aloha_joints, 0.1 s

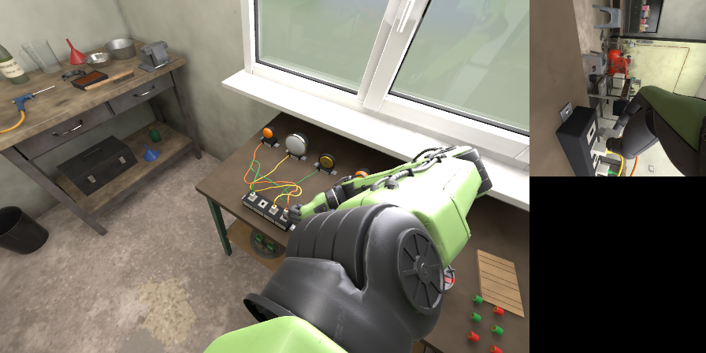R joints -53 66 79 57 -31, 265 -437 85, 85 7 -52, -4 100 7, 4, tips 18 33 124, 16 59 125, 6 45 62, -10 43 56. Torso joints 777. Base. Head -54 50. Camera 95 -63 748, 37 -52 -76, -81 -58 0
[-0.927, 1.144, 1.380, 0.992, -0.533, 0.04, 0.018, 0.033, 0.124, 0.016, 0.059, 0.125, 0.006, 0.045, 0.062, -0.010, 0.043, 0.056, 0.777, 0.000, 0.000, 0.000, -0.951, 0.870]

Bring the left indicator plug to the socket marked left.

[-0.937, 1.156, 1.392, 0.975, -0.550, 0.00, 0.018, 0.048, 0.119, 0.018, 0.043, 0.119, 0.006, 0.045, 0.062, -0.010, 0.043, 0.056, 0.777, 0.000, 0.000, 0.000, -0.951, 0.870]
